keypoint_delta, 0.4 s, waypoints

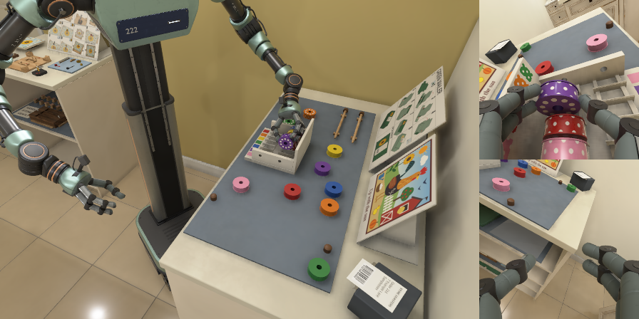R -349 656 582, 85 47 -21, -3 -37 -93, 56, tips 0 -37 145, 12 36 146, -12 37 147. L 170 689 919, -17 43 -89, -81 45 37, 47, tips 0 32 145, 12 -30 146, -12 -34 147. Base. Camera 782, 0 66 76, 100 0 0

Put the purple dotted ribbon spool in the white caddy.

R500500500t500500500i500500500m500500500 L503528499511493494486507505t500490498i500505499m500512498 B500500500
